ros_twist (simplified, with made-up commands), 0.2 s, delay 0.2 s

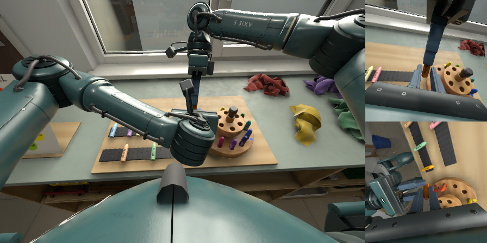R 433 -57 192, -50 9 -86, 85 -13 -50, 14. L 409 -54 168, 86 -14 -50, -16 -99 -1, 21. Base. Head -3 49. Camera 107 -4 466, 66 -3 -75, -5 -100 0

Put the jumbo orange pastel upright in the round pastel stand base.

right_twist: {linear: {x: 0.025, y: -0.016, z: -0.004}, angular: {x: 0.00, y: -0.08, z: 0.00}}
right_gripper: {position: 0.009}
left_twist: {linear: {x: -0.052, y: 0.011, z: 0.008}, angular: {x: 0.01, y: 0.22, z: 0.05}}
left_gripper: {position: 0.021}
cmd_vel: {linear: {x: 0.000, y: 0.000}, angular: {z: 0.00}}
head: {pan: 0.00, tilt: 0.00}
